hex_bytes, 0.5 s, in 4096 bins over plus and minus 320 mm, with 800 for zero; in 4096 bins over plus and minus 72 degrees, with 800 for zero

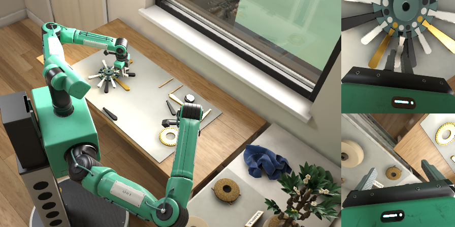R 138 1206 878, 1 100 1, -17 -1 99, 110. L -191 1486 1592, 1 100 1, 39 -1 92, 15. Base. Camera 2317, 5 75 66, 100 -6 0

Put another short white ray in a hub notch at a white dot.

7FE8018018008008000008137FA8357FF7FF7DFEB2800800800
